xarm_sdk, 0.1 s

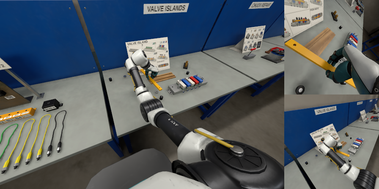R 604 -329 113, 0 0 -100, 12 -99 0, 17, tips 15 29 124, 23 62 125, 6 62 125, -10 43 56, -22 42 50. Base. Head -23 46. Camera 90 -33 571, 61 -27 -74, -39 -92 2
arm.set_servo_cartesian([603.6, -329.3, 112.9, -179.9, -0.1, 7.1])
arm.set_gripper_position(151)
arm.move_thumb(14.8, 29.5, 123.7)
arm.move_index(23.4, 61.6, 125.1)
arm.move_middle(6.3, 61.6, 125.2)
arm.move_ring(-10.1, 42.8, 55.7)
arm.move_little(-21.8, 41.6, 50.5)
base.move(0.0, 0.0, 0.0)
head.move(-23.0, 45.5)

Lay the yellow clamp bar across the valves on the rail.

arm.set_servo_cartesian([584.2, -383.8, 124.8, -179.8, -0.1, 20.6])
arm.set_gripper_position(22)
arm.move_thumb(16.0, 45.5, 119.0)
arm.move_index(22.4, 54.2, 122.9)
arm.move_middle(6.0, 53.3, 121.6)
arm.move_ring(-10.1, 43.4, 55.4)
arm.move_little(-21.1, 40.8, 51.0)
